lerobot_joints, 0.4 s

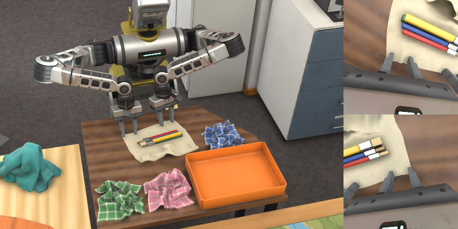R joints 119 48 -114 131 -89 73 -103, 364 -159 815, 21 1 -98, 6 -100 0, 38. L joints 118 11 -108 117 -81 73 -63, 339 1 815, 20 5 -98, 26 -96 0, 38. Torso joints 234. Base. Camera 1727 -406 2164, -71 22 -67, 28 96 2
{"right_j1.pos": 118.9, "right_j2.pos": 47.8, "right_j3.pos": -114.5, "right_j4.pos": 130.8, "right_j5.pos": -88.7, "right_j6.pos": 73.2, "right_j7.pos": -103.1, "right_grip.pos": 35, "left_j1.pos": 118.1, "left_j2.pos": 10.8, "left_j3.pos": -108.2, "left_j4.pos": 116.9, "left_j5.pos": -81.1, "left_j6.pos": 72.5, "left_j7.pos": -63.1, "left_grip.pos": 35, "t1.pos": 234.1, "forward.pos": 0.0, "left.pos": 0.0, "turn_left.pos": 0.0}

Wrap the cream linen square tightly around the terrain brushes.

{"right_j1.pos": 118.4, "right_j2.pos": 47.5, "right_j3.pos": -114.5, "right_j4.pos": 130.7, "right_j5.pos": -89.0, "right_j6.pos": 72.7, "right_j7.pos": -102.8, "right_grip.pos": 27, "left_j1.pos": 118.0, "left_j2.pos": 10.6, "left_j3.pos": -108.4, "left_j4.pos": 116.7, "left_j5.pos": -81.2, "left_j6.pos": 72.4, "left_j7.pos": -63.1, "left_grip.pos": 28, "t1.pos": 233.5, "forward.pos": -0.1, "left.pos": 0.0, "turn_left.pos": 0.0}
